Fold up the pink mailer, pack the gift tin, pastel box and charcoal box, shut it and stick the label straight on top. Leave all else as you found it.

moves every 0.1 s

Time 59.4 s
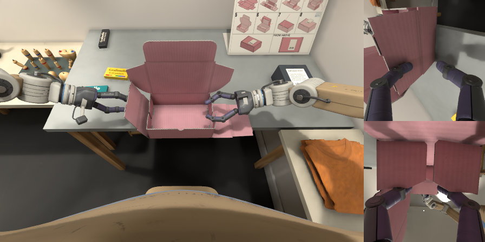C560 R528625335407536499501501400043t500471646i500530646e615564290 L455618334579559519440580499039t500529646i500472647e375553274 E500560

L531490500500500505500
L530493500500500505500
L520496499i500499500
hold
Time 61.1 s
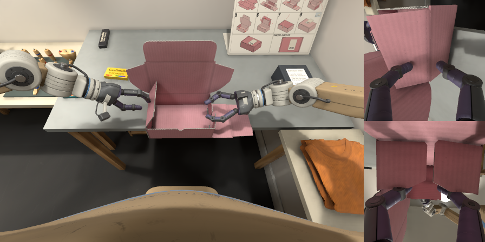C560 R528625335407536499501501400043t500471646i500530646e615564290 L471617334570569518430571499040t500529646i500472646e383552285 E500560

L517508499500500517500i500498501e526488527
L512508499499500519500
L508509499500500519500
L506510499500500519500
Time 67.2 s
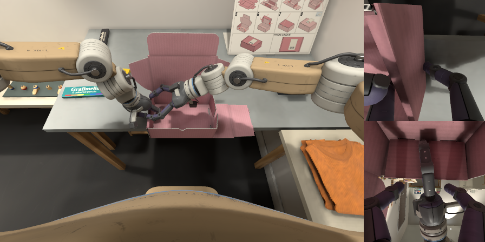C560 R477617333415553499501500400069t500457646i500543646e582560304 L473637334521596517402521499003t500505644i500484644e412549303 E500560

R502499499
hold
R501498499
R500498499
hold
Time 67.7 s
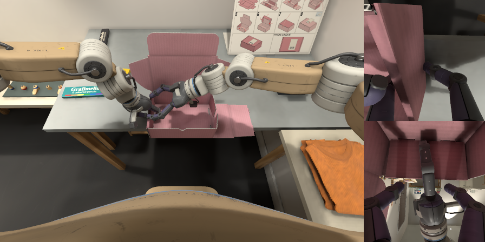C560 R478617333415553499501500400069t500457646i500543646e582560304 L473637334521596517402521499003t500505644i500484644e412549303 E500560

R500501499
R498505501500501500500
R498509501
R500510500
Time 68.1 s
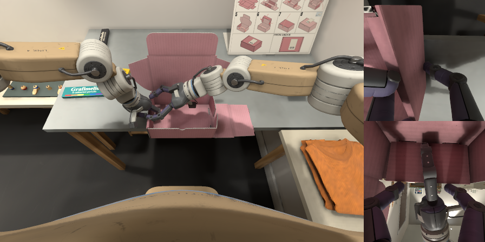C560 R477620334415552499500500400069t500457646i500543646e581561304 L473638334521596517402521499003t500504644i500484644e412549303 E500560

R502511499
R503512498
R504514498t500498501
Ri500499501 L501496499
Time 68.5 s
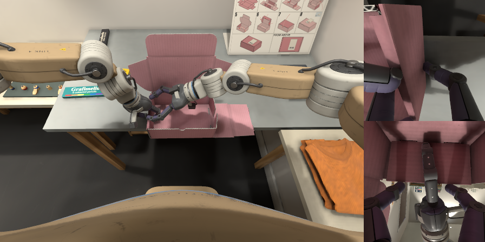C560 R477620334414550500500501400069t500458646i500544646e581563304 L473638334520596517402521499003t500504644i500484645e413549304 E500560

Rt500497501i500498501
hold
Rt500496501
Rt500495501
Ri500497501
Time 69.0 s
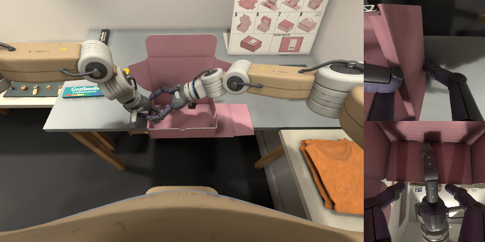C560 R477620334414550501500501400069t500459646i500544647e581563304 L473638334520596517402521499003t500504644i500484645e413549304 E500560

Rt500494501
Lt500487493i500516494
R503514498i500497500 Lt500498499i500503499
Rt500494501 Lt500501500i500499500
Ri500497500
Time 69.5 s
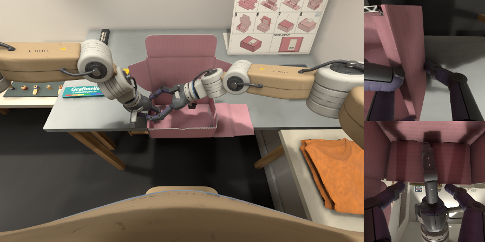C559 R477620335413550501500501400069t500458646i500544647e581563304 L473638334521596517402521499007t500507645i500483645e413549304 E500560

R503515499t500493501 Lt500499499
Rt500493500i500497500
R504515499498500496500
Ri500497500 Lt500498499
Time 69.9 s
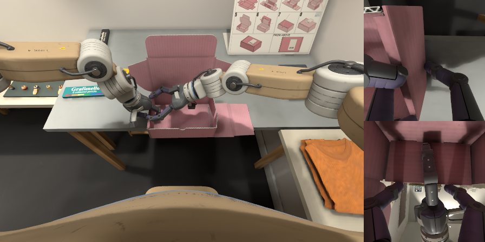C559 R476621335413550500501501400071t500455646i500543646e580563304 L473637334521596517402521499008t500507645i500482645e413549305 E500560

R505510499t500499500i500495500 Lt500498499
R504502499t500505500i500490500
R506493499t500508499i500488499 Lt500497498
R509486499t500507500i500492500 Lt500498499i500502499
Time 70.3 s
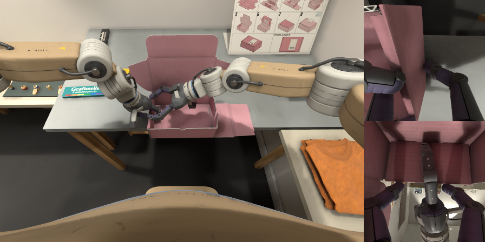C560 R478620334415553500501500400061t500458646i500536646e581561304 L473637334521596517402521499008t500506644i500481645e413549304 E500560

R508483498i500499500 Lt500498499
R505488498t500495501i500510501
Rt500495500
Li500503499
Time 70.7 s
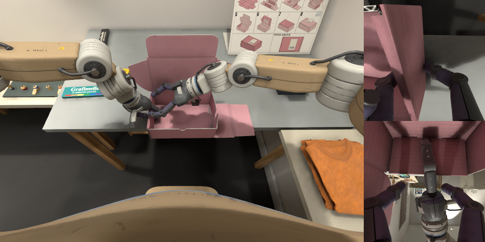C560 R479616334415553500500500400062t500459646i500538647e584559304 L473637334521596517402521499007t500505644i500481645e412549304 E500560

hold
R508496498t500510500i500489500 L501499499500500502500t500517501i500491500
R529491498t500512500 L503498499500500504500t500532501i500475501
R547486498499501499500t500512500i500488500e540485495 L505497499500500506500t500533501i500472501
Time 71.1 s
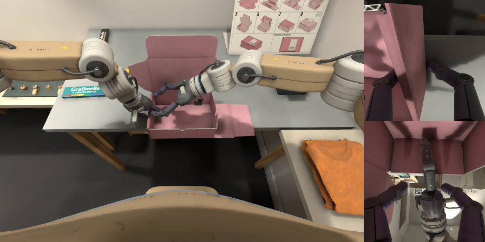C560 R484614333415553500500500400053t500465646i500535647e589558304 L474637334519597517402519499031t500521645i500473646e415548304 E500560

R556485496495506495500t500505499i500493499e545480492 L505498499500500507500t500518501i500485501
R554486493489513491500t500502500i500497500e541479490 L505498499500500507500i500499500
R548489491484521486500t500507499i500490498e532477491 L504498500501500507500
R542491490480526482500t500501500i500499500 L504498499501500507500i500504500
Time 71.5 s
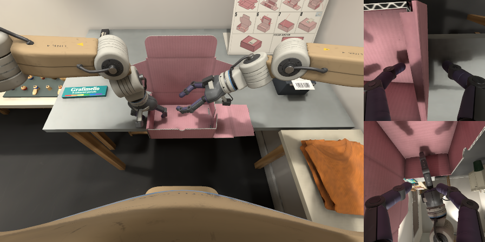C560 R505610332423563507482488402039t500472646i500527646e606549300 L475637334509598517400509499062t500539646i500460646e422547306 E500560

R540493490478528481500 L504497499500500507500
R540494491479529481500 L504497499500499507500
R539497491480530483500 L504498500500500507500
R538500491482532485500 L504498500500500507500
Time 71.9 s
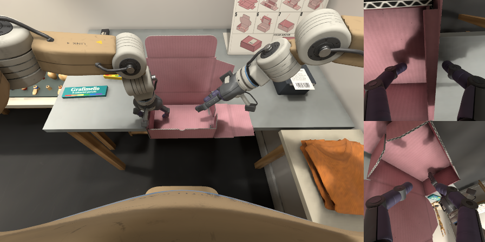C560 R523608328445583512440471425039t500471646i500527646e611540299 L477636334499599517400499499061t500539646i500462646e431546307 E500560

R538504490484535488500 L504498499500500507500e525495500
R537507490487536490500 L503499499500500506500e524494500
R538509489488538491500e505494497 L502501499
R536513486489534492500e505496497 L500504499
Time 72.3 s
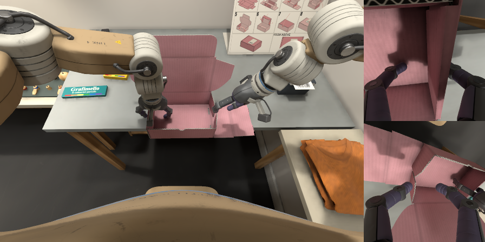C560 R537611325463591517411471464040t500471646i500528646e613536297 L478636334491598517400491499061t500539646i500462646e439544307 E500560

R534520478492526494500 L499505499
R530529471497516497500 L498506498
R524537468504509501500 L498507498e503502499
R516538471510505505500 L498508498500500501500
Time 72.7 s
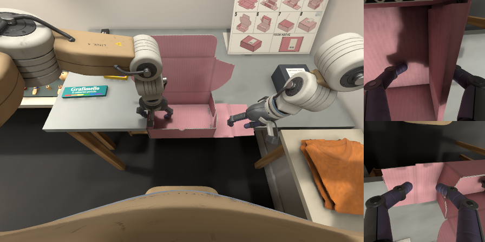C560 R553624315474594522403474499040t500471646i500528646e621542291 L478638335493598517400493499059t500539646i500463645e439544308 E500560

R507529481514504506500 L497508498i500498502
R502523488515505505500 Li500497503
R499519492515505505500 Li500496504
R497518493515504506500e520538450
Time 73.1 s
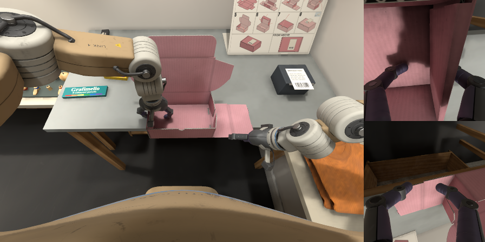C560 R554635309469586541406466499040t500471646i500528646e630557278 L478638335493598517400494499058t500539646i500464644e439544308 E500560

R499515495516505504500e515541445 Li500496504
R502512498516506502500e505543448 Li500495504
R503510500517506501500e494544455 Li500494504
R502510501517506501500e486544459 Li500494504
